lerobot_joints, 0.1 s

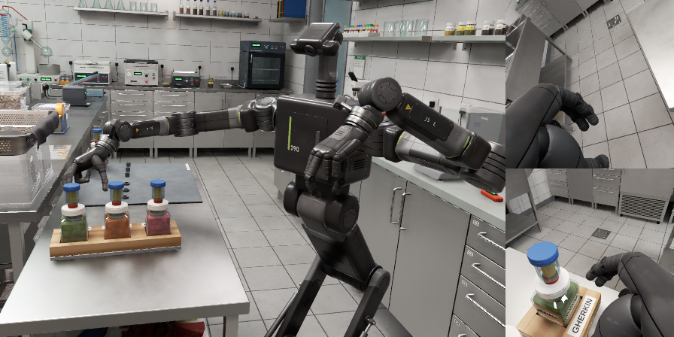R joints 66 61 -63 79 -96 40 -137, 619 -357 158, 22 58 -79, 95 -32 3, 82, tips 15 -2 124, 24 95 126, 6 95 125, -10 40 66, -21 39 60. L joints 79 79 -48 118 87 -84 24, 404 340 303, 0 1 -100, -97 24 0, 37, tips 15 -21 125, 24 -73 125, 7 -73 125, -10 -40 66, -21 -39 59. Torso joints 336. Base. Camera 1136 883 585, -67 -70 -26, -73 68 5
{"right_j1.pos": 65.6, "right_j2.pos": 61.4, "right_j3.pos": -62.6, "right_j4.pos": 78.7, "right_j5.pos": -95.9, "right_j6.pos": 40.3, "right_j7.pos": -137.2, "right_grip.pos": 85, "right_thumb_x.pos": 15.0, "right_thumb_y.pos": -1.6, "right_thumb_z.pos": 124.2, "right_index_x.pos": 24.0, "right_index_y.pos": 95.3, "right_index_z.pos": 125.6, "right_middle_x.pos": 6.2, "right_middle_y.pos": 95.3, "right_middle_z.pos": 125.2, "right_ring_x.pos": -9.5, "right_ring_y.pos": 40.3, "right_ring_z.pos": 65.8, "right_little_x.pos": -20.9, "right_little_y.pos": 39.4, "right_little_z.pos": 59.7, "left_j1.pos": 79.5, "left_j2.pos": 78.8, "left_j3.pos": -48.4, "left_j4.pos": 118.1, "left_j5.pos": 86.6, "left_j6.pos": -84.2, "left_j7.pos": 24.4, "left_grip.pos": 39, "left_thumb_x.pos": 15.5, "left_thumb_y.pos": -20.8, "left_thumb_z.pos": 124.7, "left_index_x.pos": 23.6, "left_index_y.pos": -72.6, "left_index_z.pos": 125.3, "left_middle_x.pos": 6.7, "left_middle_y.pos": -73.5, "left_middle_z.pos": 125.3, "left_ring_x.pos": -9.7, "left_ring_y.pos": -40.1, "left_ring_z.pos": 65.8, "left_little_x.pos": -21.4, "left_little_y.pos": -39.3, "left_little_z.pos": 59.4, "t1.pos": 335.8, "forward.pos": 0.0, "left.pos": 0.0, "turn_left.pos": 0.0}

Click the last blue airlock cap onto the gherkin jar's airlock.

{"right_j1.pos": 64.2, "right_j2.pos": 56.0, "right_j3.pos": -63.4, "right_j4.pos": 70.6, "right_j5.pos": -94.8, "right_j6.pos": 34.5, "right_j7.pos": -135.0, "right_grip.pos": 85, "right_thumb_x.pos": 15.0, "right_thumb_y.pos": -1.6, "right_thumb_z.pos": 124.2, "right_index_x.pos": 23.9, "right_index_y.pos": 94.8, "right_index_z.pos": 125.5, "right_middle_x.pos": 6.2, "right_middle_y.pos": 95.4, "right_middle_z.pos": 125.2, "right_ring_x.pos": -9.5, "right_ring_y.pos": 40.1, "right_ring_z.pos": 65.3, "right_little_x.pos": -20.7, "right_little_y.pos": 39.3, "right_little_z.pos": 59.7, "left_j1.pos": 79.5, "left_j2.pos": 78.8, "left_j3.pos": -48.4, "left_j4.pos": 118.1, "left_j5.pos": 86.7, "left_j6.pos": -84.2, "left_j7.pos": 24.4, "left_grip.pos": 39, "left_thumb_x.pos": 15.5, "left_thumb_y.pos": -20.9, "left_thumb_z.pos": 124.7, "left_index_x.pos": 23.6, "left_index_y.pos": -72.6, "left_index_z.pos": 125.3, "left_middle_x.pos": 6.7, "left_middle_y.pos": -73.3, "left_middle_z.pos": 124.7, "left_ring_x.pos": -9.8, "left_ring_y.pos": -40.0, "left_ring_z.pos": 65.8, "left_little_x.pos": -20.6, "left_little_y.pos": -38.9, "left_little_z.pos": 59.3, "t1.pos": 335.7, "forward.pos": -0.1, "left.pos": -0.2, "turn_left.pos": 0.0}
